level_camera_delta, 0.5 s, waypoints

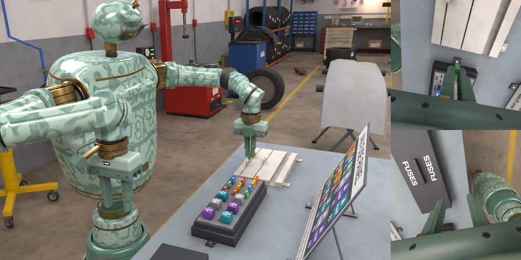R -180 397 679, -1 100 1, -92 -1 39, 40. L 184 490 1169, 0 100 1, 90 0 -44, 7. Base. Camera 618, -1 32 95, 100 3 0

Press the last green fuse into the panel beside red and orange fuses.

R500500500500500500500 L480538437499500500493 B500500500
